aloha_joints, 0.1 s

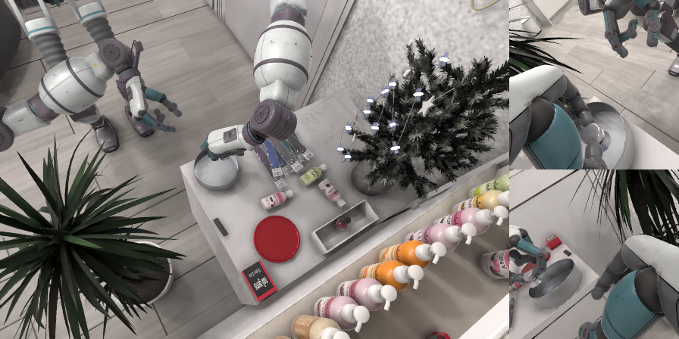R joints 57 19 -79 129 -39 -95 138, 519 147 55, 61 61 -51, 71 -70 0, 21, tips 21 29 153, 22 87 155, 9 54 93. L joints 112 51 -88 90 118 -75 -82, 709 224 73, 0 2 -100, 40 92 1, 11, tips 24 -36 133, 26 -79 135, 9 -55 79. Torso joints 295. Camera 1056 7 932, -28 29 -91, 52 85 11
[1.950, 0.897, -1.527, 1.567, 2.055, -1.306, -1.439, 0.09, 0.024, -0.036, 0.133, 0.026, -0.079, 0.135, 0.009, -0.055, 0.079, 0.994, 0.334, -1.377, 2.254, -0.685, -1.653, 2.415, 0.18, 0.021, 0.029, 0.153, 0.022, 0.087, 0.155, 0.009, 0.054, 0.093, 0.295]

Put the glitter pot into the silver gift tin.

[1.945, 0.919, -1.531, 1.619, 2.020, -1.154, -1.233, 0.00, 0.025, -0.042, 0.131, 0.027, -0.072, 0.133, 0.009, -0.055, 0.079, 0.994, 0.334, -1.377, 2.253, -0.686, -1.654, 2.414, 0.18, 0.021, 0.029, 0.153, 0.022, 0.087, 0.155, 0.009, 0.054, 0.093, 0.294]
